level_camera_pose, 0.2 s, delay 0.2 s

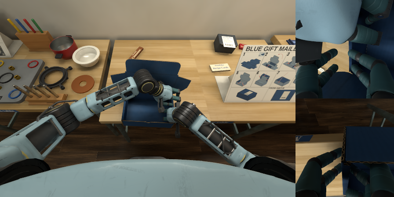R 122 593 239, -2 93 36, -100 -3 2, 6, tips 18 -8 129, 19 14 129, -19 12 129, -19 -9 129. L 124 534 293, 62 78 8, -79 61 8, 19, tips 18 13 128, 19 -22 131, -19 -22 132, -19 21 132. Base. Head 0 60. Camera 632, 0 87 49, 100 0 0
R530648310498593536400497502006t500500500i500500500m500500500r500500500 L531634323562578508421561508019t500500500i500500500m500500500r500500500 B500500500 E500500

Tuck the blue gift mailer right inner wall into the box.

R530649310498593536400497502000t500504499i500497499m500493497r500510496 L530631323562578508421561508033t501515505m500501500
